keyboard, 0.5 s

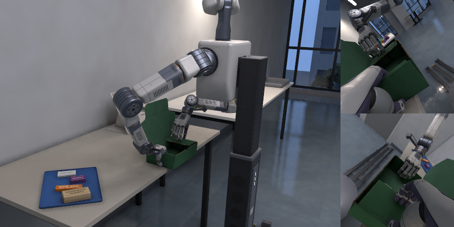R 88 633 1810, -4 100 -2, -49 -3 -87, 39, tips 15 21 124, 21 74 125, 4 75 125, -12 74 122, -27 77 109. L -20 709 1621, 17 94 29, -50 34 -80, 13, tips 16 -33 123, 21 -60 125, 4 -61 125, -12 -63 121, -28 -69 109. Base. Camera 1509, 1 26 97, 100 -3 0

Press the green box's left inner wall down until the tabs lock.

R> z2 L> r9 k4 j3 x13 ring 0 1 0
